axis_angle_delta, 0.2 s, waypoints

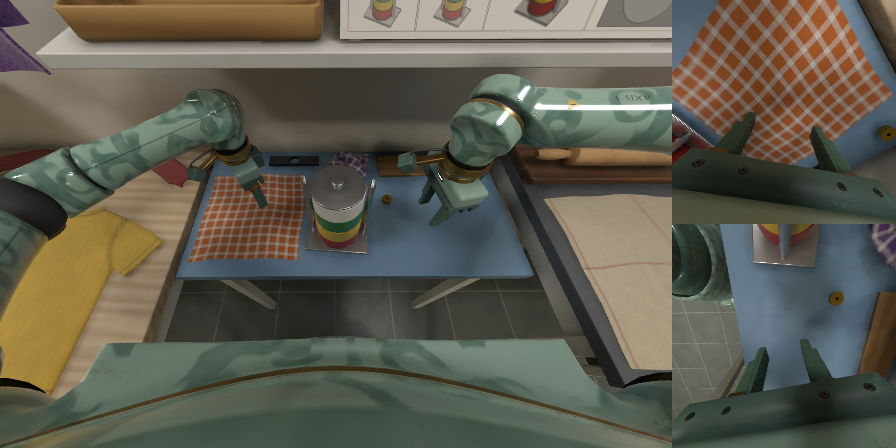R 405 -196 118, 0 0 -100, 98 21 0, 45. L 505 199 53, 0 0 -100, 83 56 0, 76. Base. Camera 160 -1 505, 48 0 -88, -1 -100 0

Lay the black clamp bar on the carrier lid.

right position: 3.7 0.7 -2.8; rotation: -0.13 -0.39 -0.91 1.3
left position: 4.0 -2.3 0.0; rotation: 0.00 0.00 -1.00 15.7
base: 0.0 0.0 0.0
